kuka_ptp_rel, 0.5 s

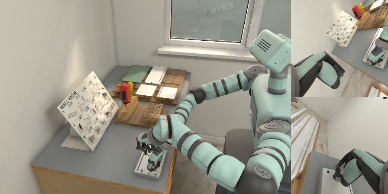R joints 76 11 -74 74 56 -50 47, 501 183 46, 11 13 -99, 56 81 16, 0, tips 14 30 90, 16 47 91, 5 37 57. L joints 85 94 -67 115 106 -64 44, 503 298 264, 0 0 -100, -94 34 0, 0, tips 18 -37 68, 14 -41 105, 5 -36 62. Torso joints 237. Base. Camera 329 927 912, 22 -82 -52, -97 -25 -2

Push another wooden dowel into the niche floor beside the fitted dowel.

R: PTP_REL {A1 -4.58, A2 1.26, A3 3.67, A4 2.25, A5 -3.93, A6 2.82, A7 5.97}
R: GRIP(0.1)
